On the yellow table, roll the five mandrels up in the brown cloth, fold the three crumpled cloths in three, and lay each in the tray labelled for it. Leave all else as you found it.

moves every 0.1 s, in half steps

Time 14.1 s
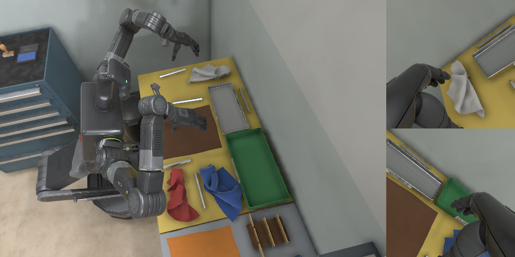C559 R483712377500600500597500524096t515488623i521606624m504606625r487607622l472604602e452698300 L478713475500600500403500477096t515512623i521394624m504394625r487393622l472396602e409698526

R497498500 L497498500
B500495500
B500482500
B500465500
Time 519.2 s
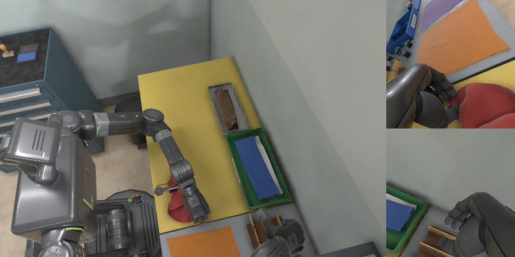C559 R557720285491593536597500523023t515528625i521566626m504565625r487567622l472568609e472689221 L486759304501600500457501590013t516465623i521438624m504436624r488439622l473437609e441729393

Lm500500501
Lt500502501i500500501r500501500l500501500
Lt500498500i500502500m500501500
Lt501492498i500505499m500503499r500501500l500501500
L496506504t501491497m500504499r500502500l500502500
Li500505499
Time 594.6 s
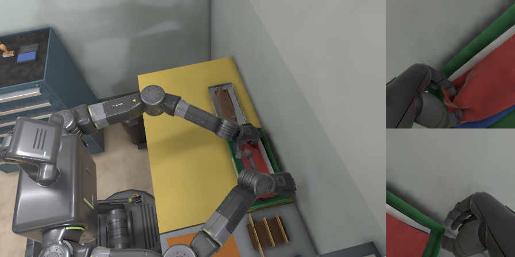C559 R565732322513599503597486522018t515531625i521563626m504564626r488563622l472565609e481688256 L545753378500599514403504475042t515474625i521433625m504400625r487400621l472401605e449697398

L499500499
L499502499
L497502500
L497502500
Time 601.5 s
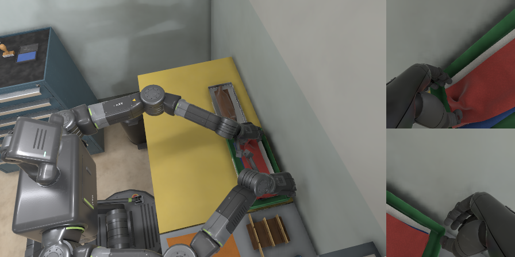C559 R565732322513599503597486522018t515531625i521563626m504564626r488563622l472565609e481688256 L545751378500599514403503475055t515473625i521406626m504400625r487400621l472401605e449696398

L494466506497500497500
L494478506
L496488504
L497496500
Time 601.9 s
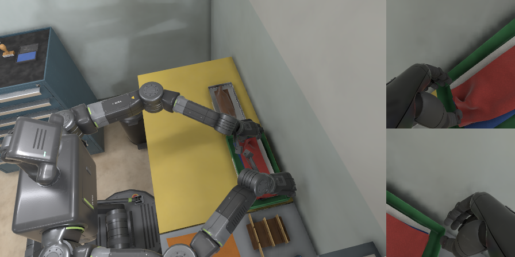C559 R565732322513599503597486522018t515531625i521563626m504564626r488563622l472565609e481688256 L545747379501599513403504475055t515473625i521406626m504400625r487400621l472401605e448695400

hold
hold
R493494499t500496500i500503500m500503500r500504500l500504500 L493490501500500497500t500521500i500506500m500512500r500511500l500509504
R489490497t500491500i500509500m500508500r500509500l500509500 L490482501499500496500t500527500i500501500m500506500r500506500l500504502
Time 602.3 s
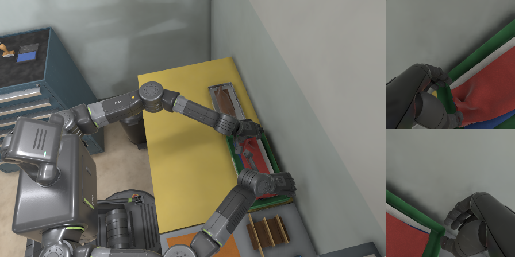C559 R565732322513599503597486522019t515530625i521564626m504564626r488564622l472566609e481688256 L545747379501599513403505475057t515477625i521407626m504402625r487402622l472402606e448695401

R485486493500500497500t500486500i500514500m500513500r500509500l500513500 L486472503499502493500t500529500i500494500m500498500r500498500l500498499
R480484491t500483500i500517500m500517500r500514500l500517500 L484466501497502491500t500519499i500492500m500491500r500491500l500493497
R477480491500500497500t500482500i500518500m500518500r500518500l501515500 L479462504496502490500i500493500r500493500
R473478490501500499500t500481500i500518500m500517500r500517500l501514498 L476458504494502489500
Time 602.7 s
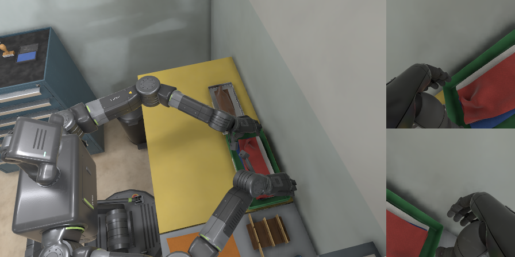C559 R562729320515599503596485522061t515509625i521585626m504585626r488584622l472587609e481687252 L542740380508599511404510476092t515507624i521400626m504399625r487398622l472400604e445693406

R468478490501500496500t500481500i500517500m500518500r500517500l501512496 L470456504497502489500
R463478486t500486499i500513499m500513499r500514499l500511496 L467456504497502489500
R459478484501500496500m500508499r500511499l500507497 L465458501497502491500
R458478483 L460460502497502491500
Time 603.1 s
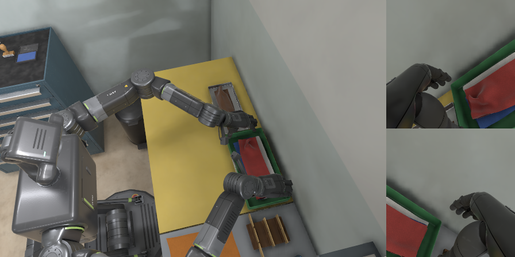C559 R555725318518598504596482521093t515493624i521601625m504600625r488601622l473599605e480685244 L536732380515598509404517477093t515507624i521399626m504399625r487398622l472399604e440690415

R455480483501500496500t500499500i500501500l499502499 L459464501499504493500e473484535
R455478483 L458464502499504493500e470482535
R453480481501500496500 L455466502499502493500
R452478480 L452464502499502493500
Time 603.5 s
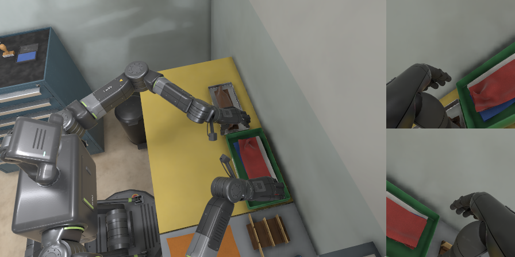C559 R548722315520598505595479521094t515492624i521602625m504601625r488602621l472601604e478683236 L530726381520598508405521478093t515507624i521399626m504399625r487398622l472399604e434687422

R449482480501498496500 L450466501499502493500
R449480480 L450466501500502494500
R448482478500498497500 L448470501500502494500
R445482478500498497500 L445470501500502494500
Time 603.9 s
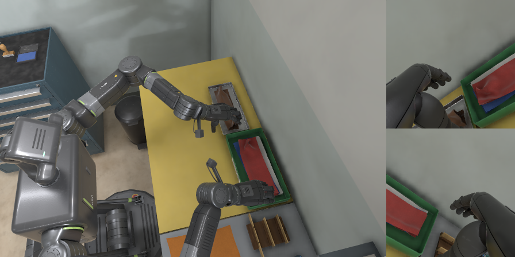C559 R538719311523597506595477522094t515492624i521602625m504601625r488602621l472601604e475682228 L520720381524597507406525479093t515507624i521399626m504399625r487398622l472399604e428686428

R445482478501498496500 L442472501499502496500
R444482477501498496500 L441474500499502496500e463488528
R442484475501498496500 L438478499499502496500
R439486475500498497500 L436478498500502497500
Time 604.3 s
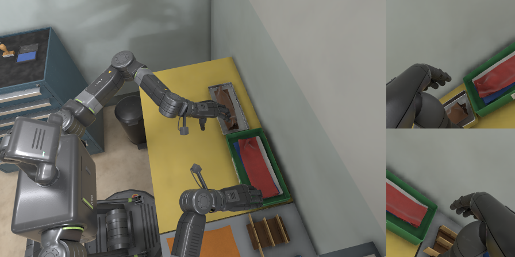C559 R526715306526596507593473523094t515492624i521602625m504601625r488602621l472601604e471681221 L508715381529596506406529481093t515507624i521399626m504399625r487398622l472399604e421684434

R439486475500498497500 L435482499500502497500
R439486475500498497500 L436484498
R444488477500498497500 L441488500
R448490478500498497500 L443490500500502500500
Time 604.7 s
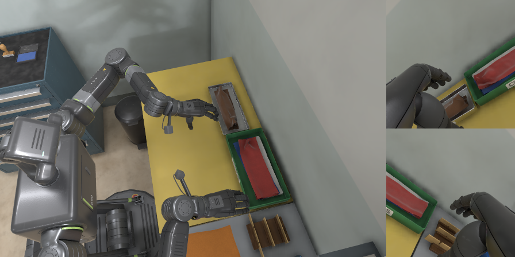C559 R516713302528596508593471524094t515492624i521602625m504601625r488602621l472601604e467681214 L496713381530595506407531481093t515507624i521399626m504399625r487398622l472399604e414684438

R453492481500498497500 L451492498e472492514
R459494484500498497500 L456494498
R466494486 L462496498
R472496488500498500500 L469500500500500500500
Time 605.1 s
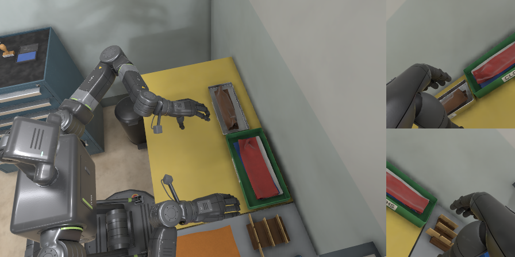C559 R509712299530595508592469525094t515492624i521601625m504601625r488602621l472601604e464680210 L489712381530595506407531482093t515507624i521399626m504399625r487398622l472399604e409683440

R483496491
L493498499
hold
hold
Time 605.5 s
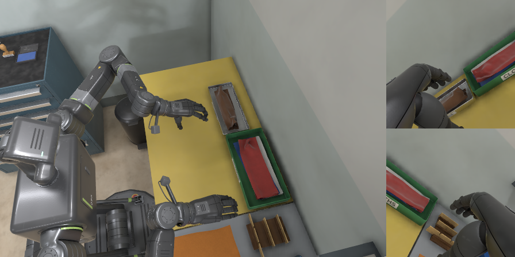C559 R507712298530595508592469526094t515492624i521602625m504601625r488602621l472601604e463680209 L487712381530595506407531482093t515507624i521399626m504399625r487398622l472399604e408683441

hold
hold
R499498501 L497498500
hold
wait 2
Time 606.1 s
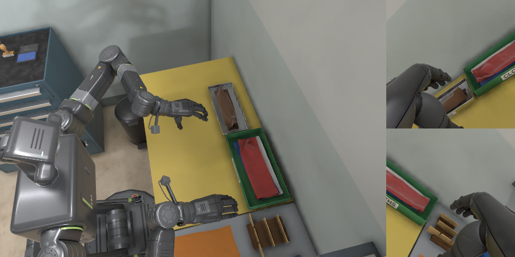C559 R507712298530595508592469526094t515492624i521602625m504601625r488602621l472601604e463680209 L487712381530595506407531482093t515507624i521399626m504399625r487398622l472399604e408683441

hold
hold
hold
hold
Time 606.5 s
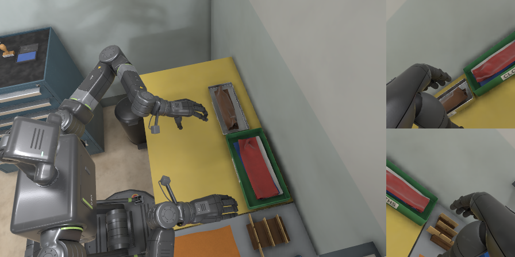C559 R507712298530595508592469526094t515492624i521602625m504601625r488602621l472601604e463680209 L487712381530595506407531482093t515507624i521399626m504399625r487398622l472399604e408683441

hold
hold
hold
hold
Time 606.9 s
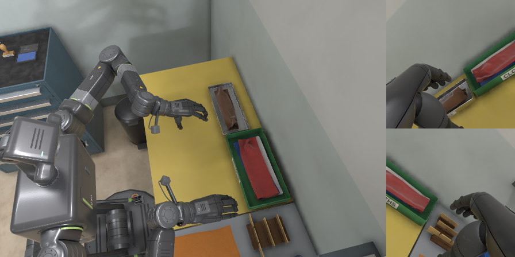C559 R507712298530595508592469526094t515492624i521602625m504601625r488602621l472601604e463680209 L487712381530595506407531482093t515507624i521399626m504399625r487398622l472399604e408683441

done
